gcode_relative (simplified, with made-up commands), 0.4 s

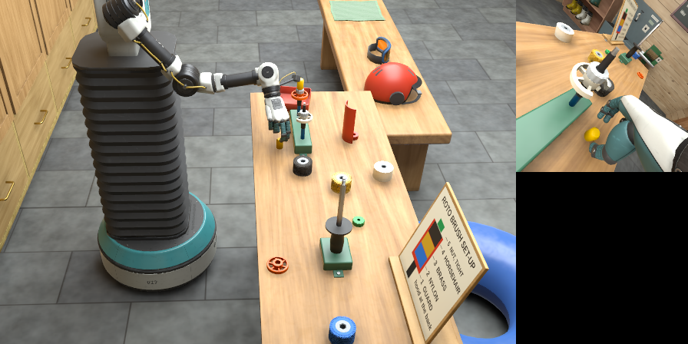R 558 -344 943, 0 0 -100, 29 -96 0, 46, tips 15 16 124, 24 77 125, 6 78 125, -10 41 63, -21 39 57. Base. Camera 424 -2155 2152, 2 80 -61, 100 -3 0

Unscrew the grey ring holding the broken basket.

G91 G1 X23.5 Y-13.8 Z73.2 A0.1 B0.0 C7.5 S46.7
M100 (ring) 0.0 -0.9 1.7
M100 (little) -0.2 0.3 1.6
